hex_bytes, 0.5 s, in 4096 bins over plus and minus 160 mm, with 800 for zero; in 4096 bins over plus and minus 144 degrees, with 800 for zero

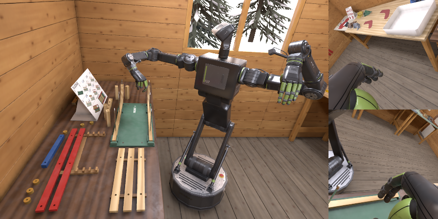R -122 566 1299, 1 100 1, 84 0 -53, 36, tips 15 21 124, 23 72 125, 6 72 125, -10 40 66, -21 39 59. L 548 342 813, 0 100 -1, 42 1 91, 96, tips 15 12 123, 21 -106 124, 4 -106 125, -13 -107 122, -28 -104 102. Base. Camera 831, 4 48 87, 100 -7 0

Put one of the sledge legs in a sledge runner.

56D65592A7FF8059D3A0B8008008008008008008008008008008008008008008008048027FE800800800000800800800800800800800800800800800800800800800800800800
